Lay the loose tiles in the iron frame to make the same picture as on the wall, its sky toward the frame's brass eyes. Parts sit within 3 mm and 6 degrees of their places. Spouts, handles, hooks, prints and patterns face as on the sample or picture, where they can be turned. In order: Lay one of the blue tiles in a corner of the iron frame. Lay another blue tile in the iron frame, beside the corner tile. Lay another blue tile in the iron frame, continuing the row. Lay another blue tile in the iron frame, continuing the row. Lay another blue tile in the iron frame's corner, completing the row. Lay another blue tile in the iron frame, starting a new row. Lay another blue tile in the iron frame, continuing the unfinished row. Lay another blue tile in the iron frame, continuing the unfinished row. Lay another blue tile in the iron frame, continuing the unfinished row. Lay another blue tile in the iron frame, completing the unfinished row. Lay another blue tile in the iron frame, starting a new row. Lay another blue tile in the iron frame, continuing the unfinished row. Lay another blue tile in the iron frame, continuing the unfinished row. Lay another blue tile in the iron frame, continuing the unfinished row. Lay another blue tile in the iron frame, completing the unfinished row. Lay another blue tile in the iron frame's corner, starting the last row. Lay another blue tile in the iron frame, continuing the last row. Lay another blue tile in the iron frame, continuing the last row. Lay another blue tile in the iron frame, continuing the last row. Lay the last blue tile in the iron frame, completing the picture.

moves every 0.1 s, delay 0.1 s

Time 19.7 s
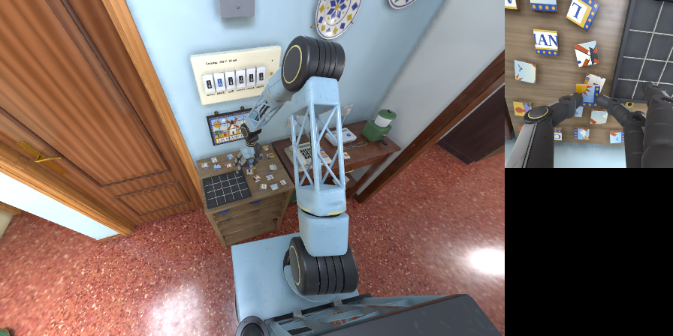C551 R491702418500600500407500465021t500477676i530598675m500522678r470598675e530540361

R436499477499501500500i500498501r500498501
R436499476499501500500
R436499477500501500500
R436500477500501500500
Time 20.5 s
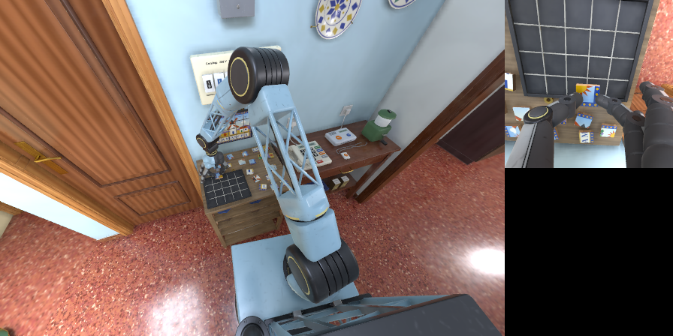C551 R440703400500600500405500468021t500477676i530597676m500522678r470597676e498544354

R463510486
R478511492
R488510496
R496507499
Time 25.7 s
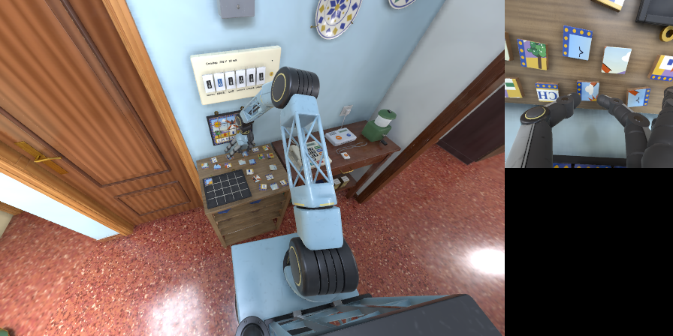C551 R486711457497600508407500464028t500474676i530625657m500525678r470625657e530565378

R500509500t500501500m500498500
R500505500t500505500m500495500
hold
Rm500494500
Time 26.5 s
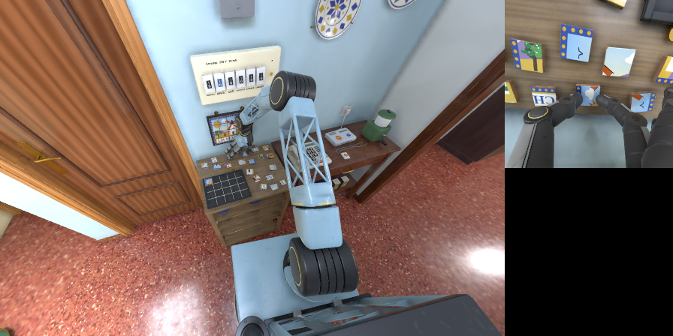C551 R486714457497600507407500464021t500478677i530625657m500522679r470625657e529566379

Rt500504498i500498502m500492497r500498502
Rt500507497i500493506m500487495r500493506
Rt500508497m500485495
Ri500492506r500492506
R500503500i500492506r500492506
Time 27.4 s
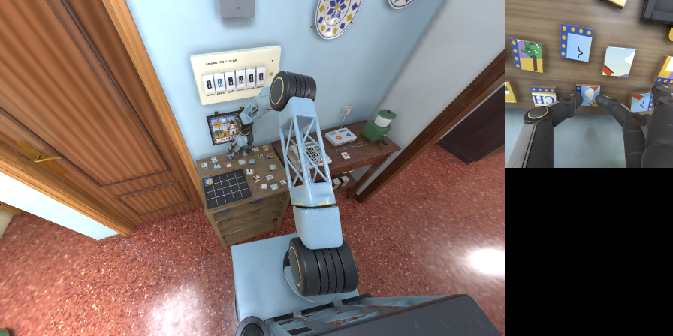C551 R486714457497600507407500464021t500477676i530609668m500522679r470609668e530566379

R496483495500496500500i500492505r500492505
R491476488500491500500i500492505r500492505
R483475477500483500500
R475481467500475500500
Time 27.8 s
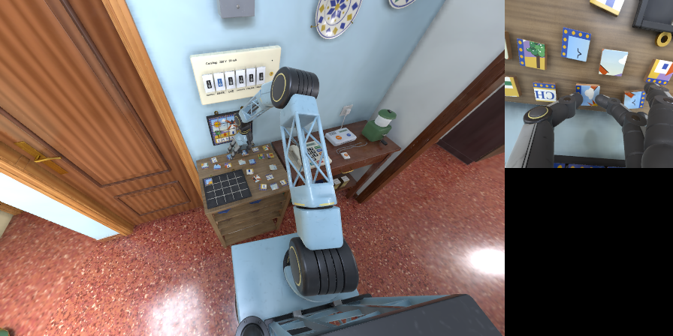C551 R483707454497600506410500456021t500477676i530600674m500521679r470600674e531560375

R468487458500468500500
R463491452500464500500
R461496449500461500500
R460499449499461500500
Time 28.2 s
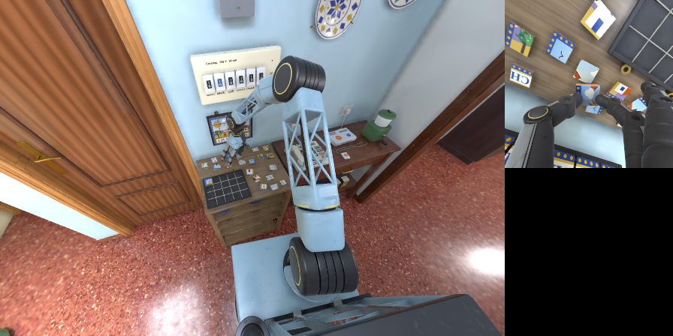C551 R468702434494600505444501417021t500477676i530598675m500521679r470598675e530553371

R461500449499461500500
R461500449499461500500e489497496
R461501450500462500500e487499498
R462503453500464500500e487503500
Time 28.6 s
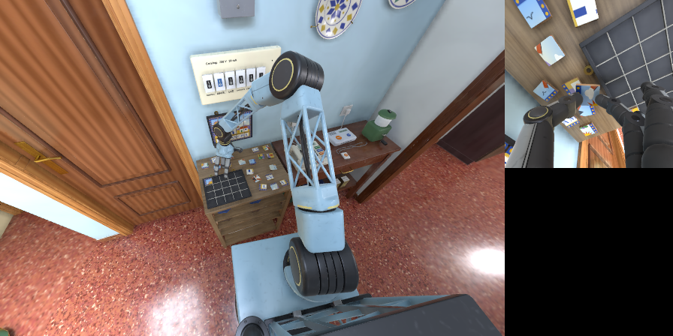C551 R454702416493600501489500401021t500477676i530598675m500521679r470598675e526551369

R470507461499470500500
R478510470499478500500
R486511482499486501500
R492510490500493501500
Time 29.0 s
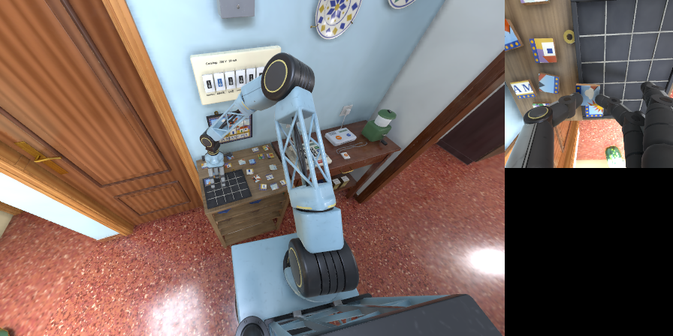C551 R443705402494600498527500404021t500477676i530598675m500521679r470598675e522554370

R498506497
R499502498500499500500
R500501500
hold
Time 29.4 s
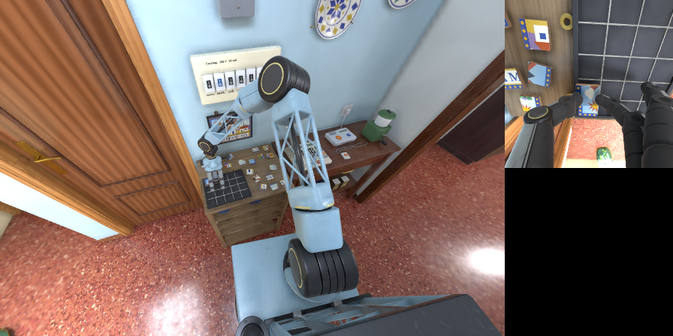C551 R441707400493600498532500405021t500477676i530598675m500521679r470598675e521555371

hold
hold
hold
R501501499
R502503497500501500500
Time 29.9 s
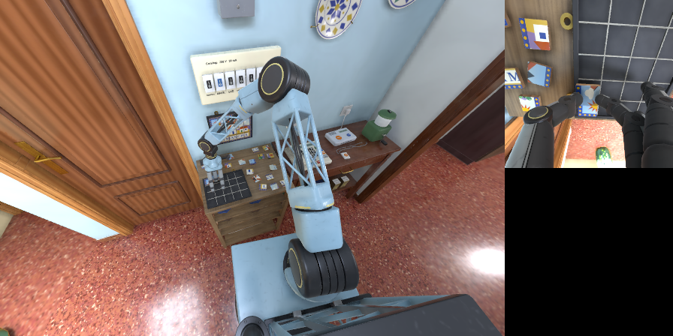C551 R441707400493600498532500405021t500477676i530598675m500521679r470598675e521556371

R502506497
R501507498
R500508499
R500507500m500486495
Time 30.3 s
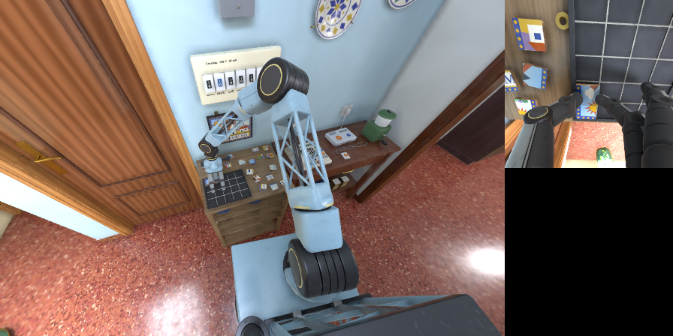C551 R442710399493600498531500405021t500477676i530598675m500521679r470598675e520557372

R500506500t500506498i500507496m500490496r500507496
Rt500500499i500514491m500497498r500514491
R500501500t500497500i500523484m500502499r500523484
R500499500t500496500i500519486m500503500r500519486
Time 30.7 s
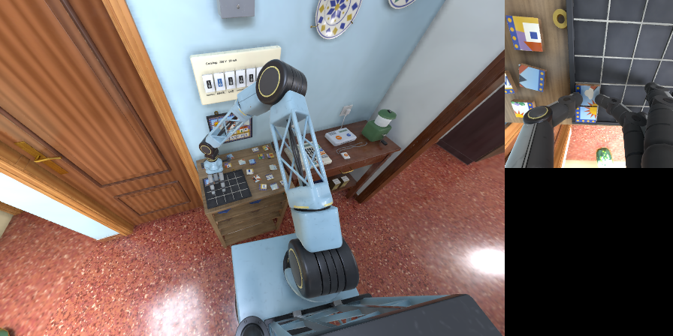C551 R442712399493600498531500405022t500476676i530610668m500521678r470610668e519558372

R500495500i500514489m500504500r500514489
R500490502t500498500
R500484509500502499500m500501500
R499482519500505499500
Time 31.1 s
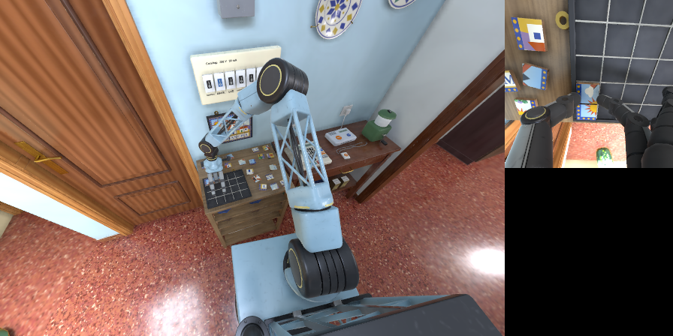C551 R442708401494600498530500405028t500473676i530624657m500525678r470624657e520556371

R498483536500510497500
R497488549501514496500
R497498551501514496500
R497507543501512497500
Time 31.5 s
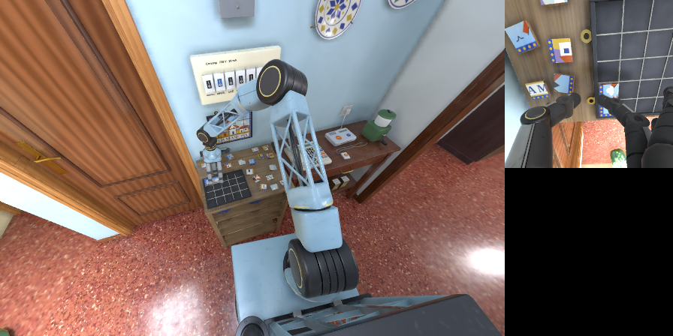C551 R441703417498600499514500401028t500473676i530624657m500524678r470624657e519560373

R499511529501508498500
R499511517501505499500
R499507506
R500503502
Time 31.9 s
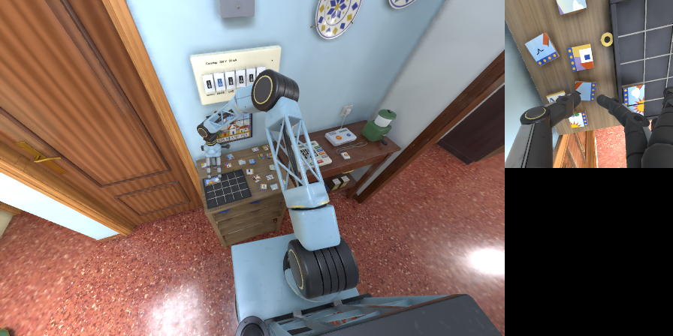C551 R440708426500600499506499400028t500473676i530624657m500524678r470624657e516566376

hold
hold
hold
R499510501500499500500
R498519502500498500500
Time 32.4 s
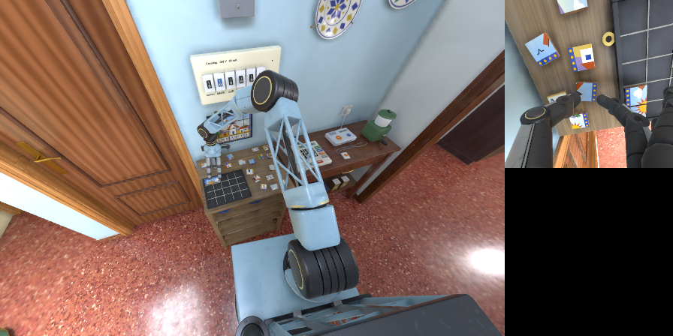C551 R441708426500600500506500400028t500473676i530624657m500524678r470624657e515566376

R499520502
R500512502t500502500m500498500
Rt500505500m500495500
R500503499t500505500m500495500
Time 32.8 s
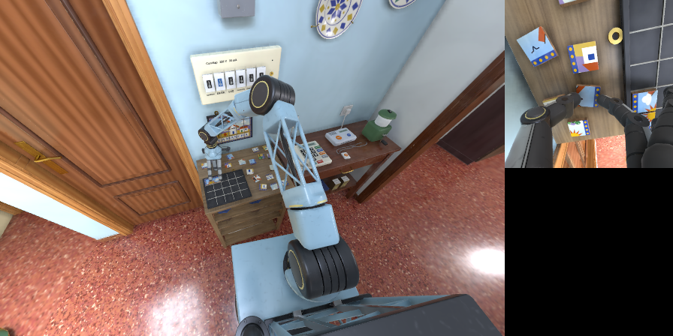C551 R440714427500600500508500400027t500474676i530624657m500524678r470624657e514570378

Rt500505500m500494500
Rt500506499m500493499
Rt500507499
Rm500492499
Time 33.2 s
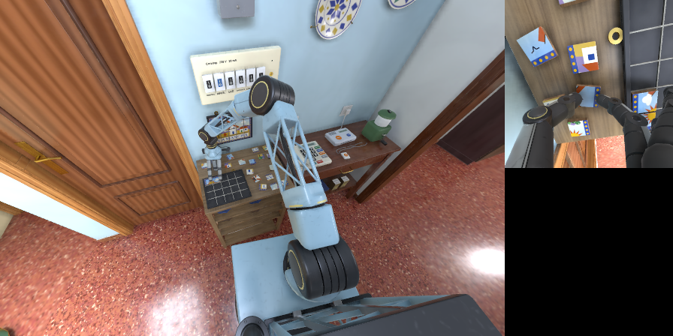C551 R440714427500600500508500400023t500477676i530624657m500523679r470624657e514570378

Rt500503499i500499501m500493498r500499501
Rt500506498i500495505m500489496r500495505
R500504500t500508497i500493506m500486495r500493506
Ri500493506r500493506
R500503500i500492506r500492506
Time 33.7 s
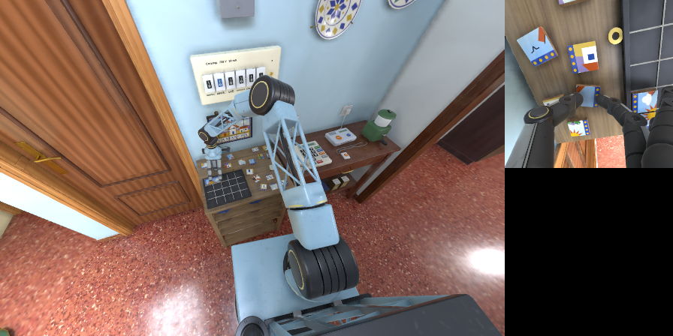C551 R440714427500600500508500400021t500478676i530619662m500522679r470619662e514570378

R500502500i500492506r500492506
Ri500492506r500492506
R500500499i500492505r500492505
R500497499i500492505r500492505
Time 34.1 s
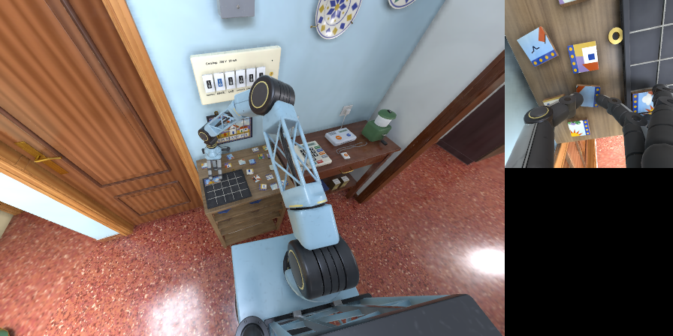C551 R440714427500600500508500400021t500478676i530611668m500522679r470611668e514570378

R500492499500501500500
R501483499500505500500i500493504r500493504
R502476497500511500500
R504475494500521500500
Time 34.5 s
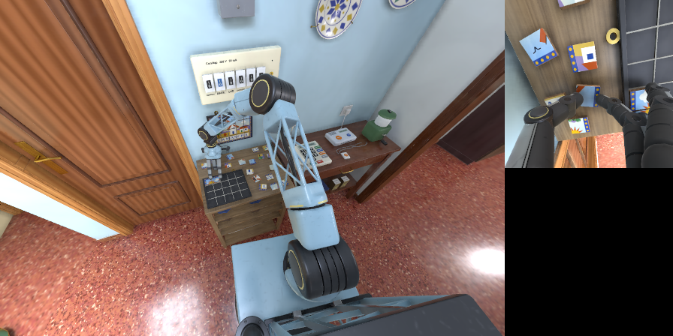C551 R440710426500600500503500400021t500478676i530603673m500522679r470603673e515566376

R505480491500531500500i500497501r500497501
R505487489499540500500
R506492488499545499500i500497501r500497501
R508496487499547499500i500496501r500496501
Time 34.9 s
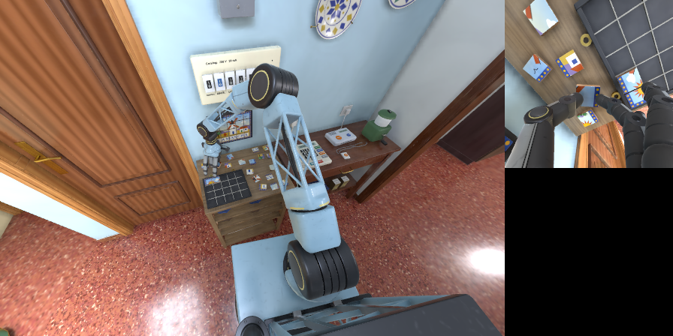C551 R442702423499600500458500409021t500478676i530598675m500522679r470598675e511557369

R507498487500548499500
R508499487500548500500
R507500488500548500500
R508500488500548500500
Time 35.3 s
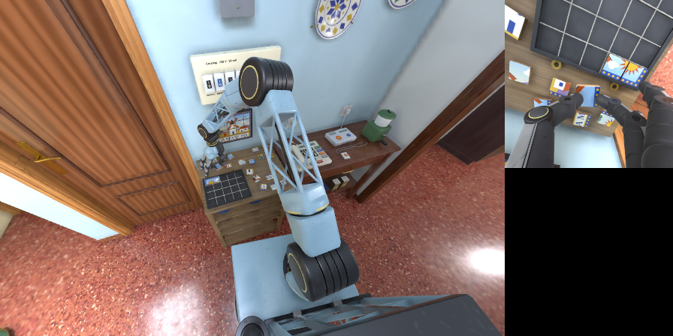C551 R445702418500600500411500454021t500478676i530594676m500522679r470594676e505550362

R508500487499548499500
R508500487499548499500
R508500487500548499500
R508499487500548500500
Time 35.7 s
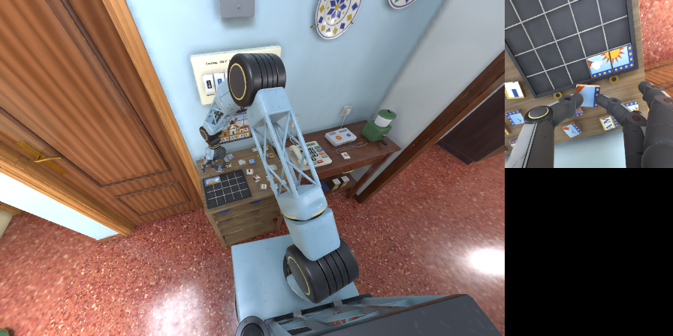C551 R448702413500600499402500520021t500478676i530594676m500522679r470594676e498545355

R508500487500548500500
R509502488500547500500
R508504488500545499500
R506506489500537499500
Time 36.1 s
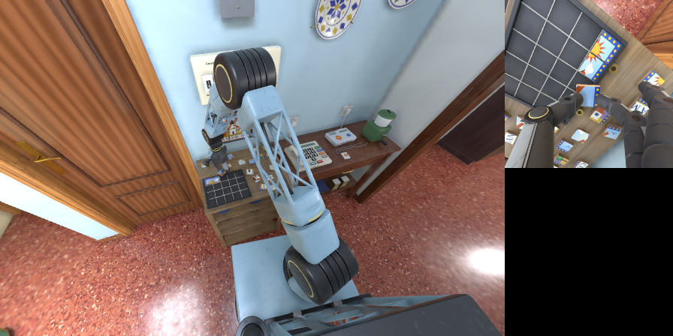C551 R451702408500600500436500577021t500478676i530594676m500522679r470594676e491542348

R505509492500528500500
R503511495500517500500
R503510498500510500500
R500507498
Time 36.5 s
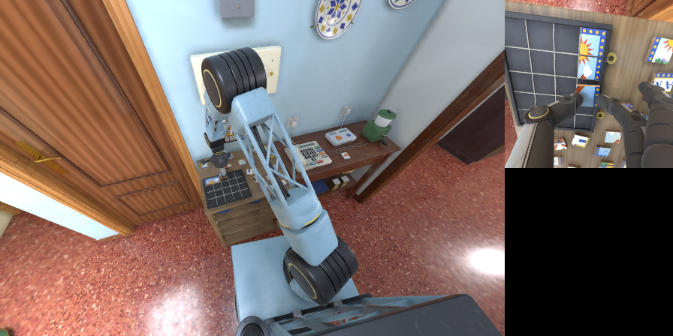C551 R453706405500600500467500594021t500478676i530594676m500522679r470594676e487543346

hold
hold
R500500500500500500500
hold
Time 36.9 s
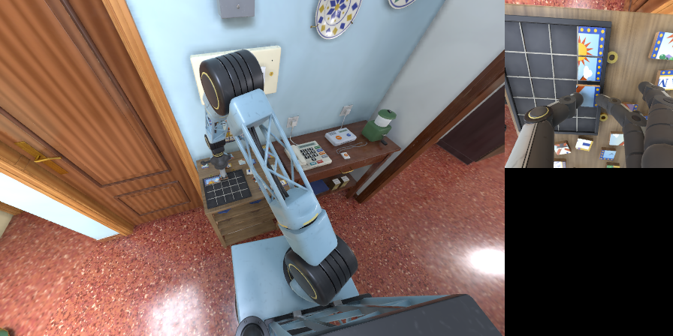C551 R453707405500600500469500595021t500478676i530594676m500522679r470594676e486544346

hold
hold
R500504500
R500509500500501500500
R499511500
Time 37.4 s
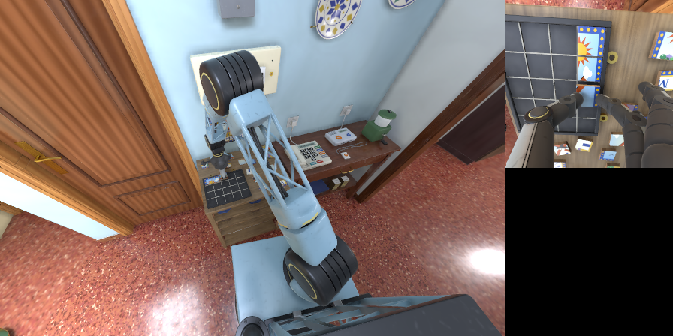C551 R453709405500600500469500595021t500478676i530594676m500522679r470594676e486545347

R499509501m500486495
R500505501t500505498i500508497m500490496r500508497
R501503501t500500499i500516491m500497498r500516491
Rt500496500i500522487m500502499r500522487
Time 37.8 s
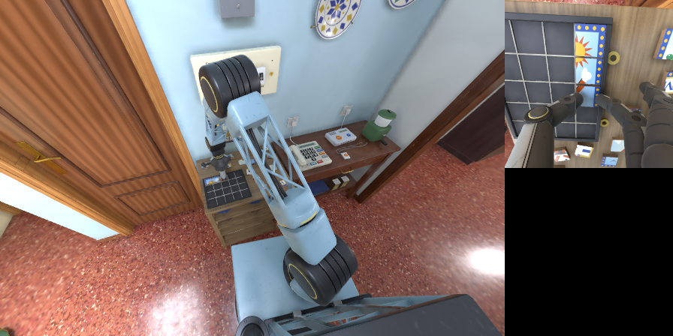C551 R453712405500600500470500595021t500477676i530601673m500522678r470601673e485547348

R500500500t500496500
R500496499t500496500i500513491m500503500r500513491
R500490500500499500500t500496500i500510493r500510493
R501484504500495500500t500498500i500508494m500501500r500508494
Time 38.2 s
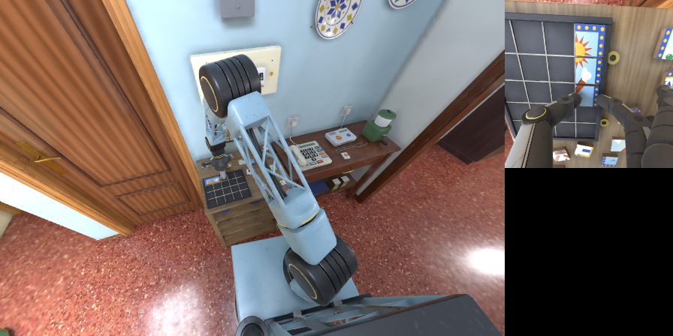C551 R453710405500600500469500595028t500473676i530620661m500524678r470620661e486546348

R502481510500489499500t500499500
R503483518501480499500t500501500
R503486525501472498500
R505490533502463498500
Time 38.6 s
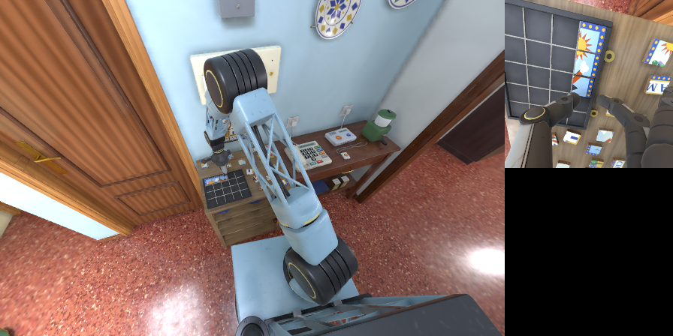C551 R454703411502600501446500584028t500473676i530624658m500524678r470624658e490544349

R505494537502458498500
R506497539503455498500
R506500539504455498500
R506500539504455499500
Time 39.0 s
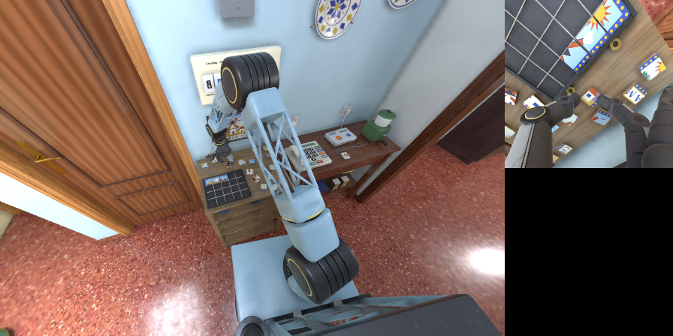C551 R456702426503600506408500538028t500473676i530624658m500525678r470624658e498548357

R507500538504455500500
R508502538504455500500
R507504536504458501500
R505508530503465501500
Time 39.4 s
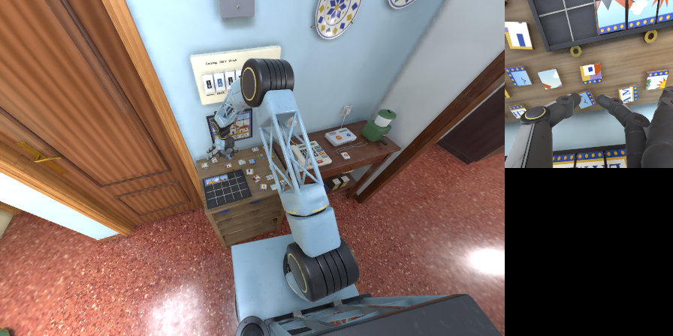C551 R459703442498599511403500477028t500474676i530624658m500525678r470624658e511554368

R504510523503474502500
R503512514502484501500
R502511507501491501500
R500507503
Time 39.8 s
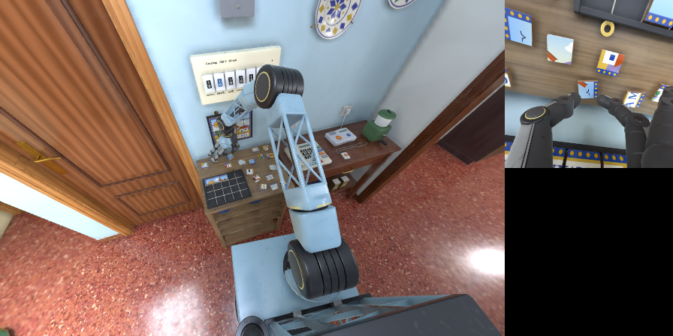C551 R460707448494599512412500452028t500474676i530624658m500525678r470624658e518560373

hold
R500501500
hold
hold
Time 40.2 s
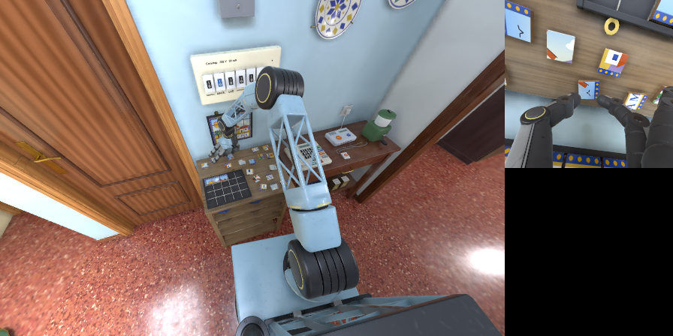C551 R460708449493599512413500451028t500474676i530624658m500525678r470624658e518561374

R499510498500498500500
R499518497500496500500
R499520498
R500511500t500502500m500499500
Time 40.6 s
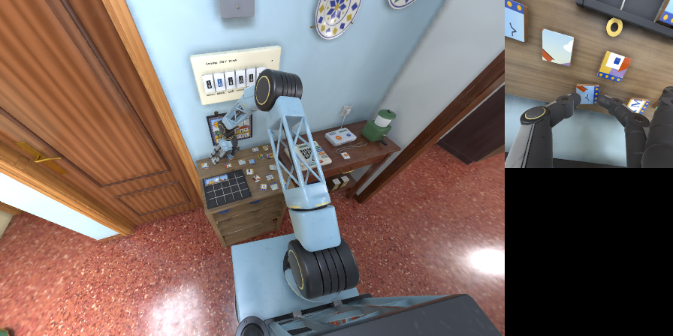C551 R460713448493599511414500448028t500474676i530624658m500525678r470624658e518564376

R500505499t500505500m500496500
hold
R500503499500500500500t500505500m500495500
Rt500505500m500494500
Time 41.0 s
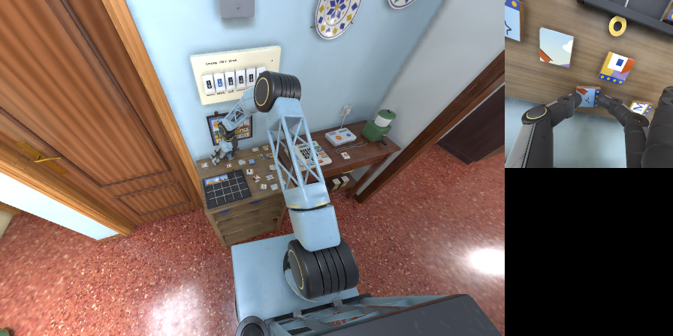C551 R459714448493599512414500448026t500475676i530624658m500524679r470624658e517565376

Rt500506500
Rt500506499m500493499
Rt500506499m500492499
R500504500t500503499i500500499m500494498r500500499
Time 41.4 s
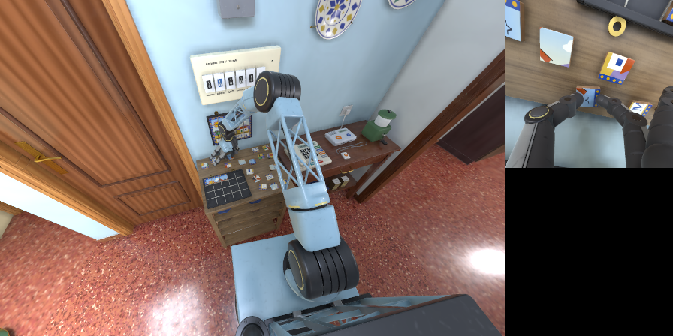C551 R459714448493599512414500448021t500478676i530624658m500522679r470624658e517565376

Rt500506498i500498501m500490497r500498501
Rt500509497i500494505m500486495r500494505
Ri500493506m500485495r500493506
Ri500493505r500493505
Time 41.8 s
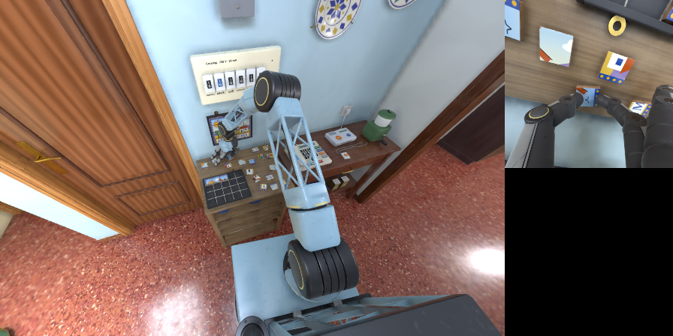C551 R459714448493599512414500448021t500478676i530613666m500522679r470613666e517565376

Ri500495504r500495504
R501503499i500496503r500496503
R501502499i500495503r500495503
R500501499i500497502r500497502
R500498499
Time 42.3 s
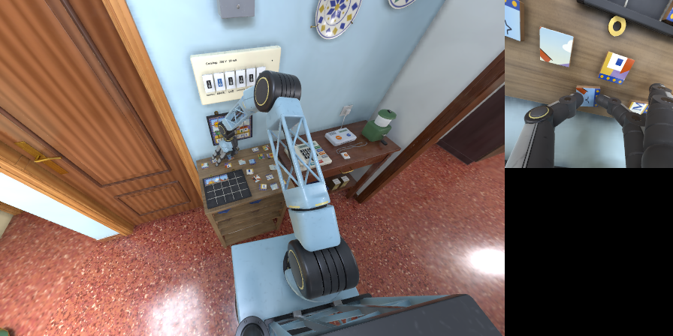C551 R459714448493599512414500448021t500478676i530607671m500522679r470607671e517565376

R500493499500501500500i500497502r500497502
R501483496500505500500t500508497i500497502m500487495r500497502
R501476492500511500500t500505498i500499501m500491497r500499501
R501475484500520500500i500503498m500492497r500503498
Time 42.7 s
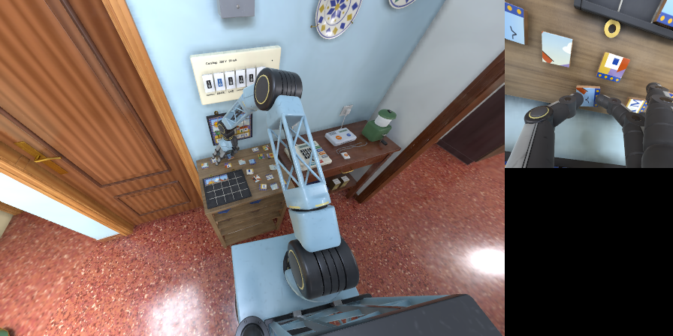C551 R460708447493599513411500454021t500478676i530606672m500522679r470606672e517560373

R501481477500529500500i500505496r500505496
R501487471500537500500t500506498i500505496m500490497r500505496
R501491467499542499500t500507498i500501499m500488496r500501499
R502496465499544499500t500508497i500494503m500487495r500494503
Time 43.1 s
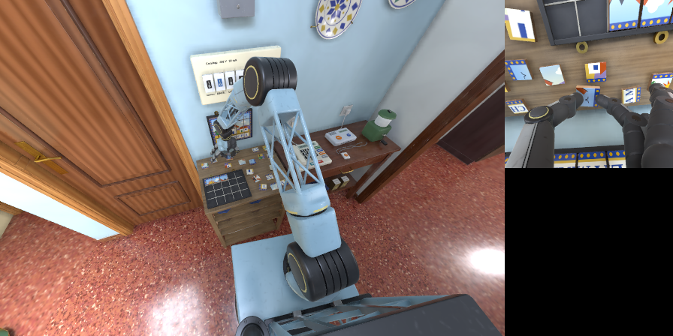C551 R460702436500599514400500501021t500478676i530610668m500522679r470610668e506549362

R502498465500545499500t500509497i500492505m500486495r500492505
R503500465500546499500i500492505r500492505
R503500465500547499500i500493504r500493504
R504502465499546500500
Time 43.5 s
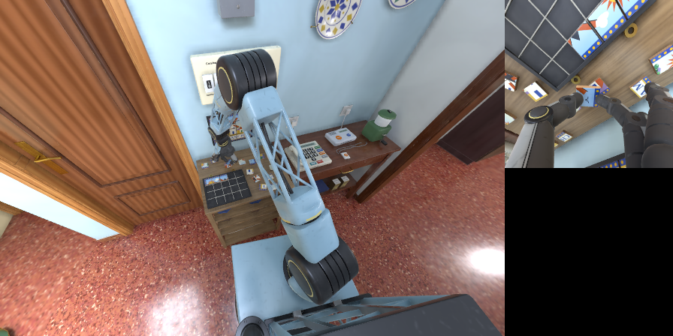C551 R462702422508599512420500560021t500478676i530601674m500522679r470601674e491544350

R503504466499544500500e470497476
R503506472499536500500e475501482
R502510478500527499500i500498501r500498501e480504488
R502511487500517499500e488506496
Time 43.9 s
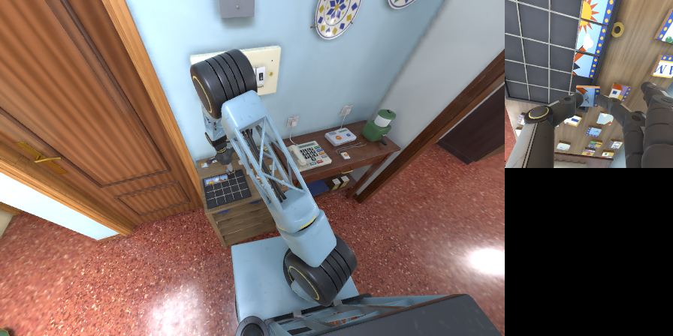C551 R463704410512599506461499592021t500478676i530598675m500522679r470598675e482543342

R501510492499510499500
R500506497
R500503499t500508497i500499500m500487495r500499500
R501501500t500506498m500491497
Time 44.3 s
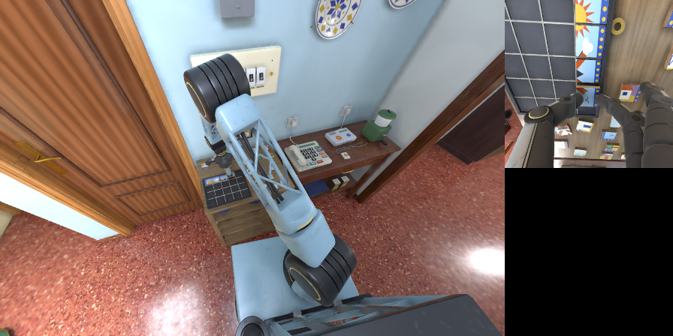C551 R463707408514599504469500595021t500478676i530596676m500522679r470596676e479545342

Rt500505498i500503498m500492497r500503498
Ri500507496r500507496
Ri500508496r500508496
R500500500i500507496r500507496
hold
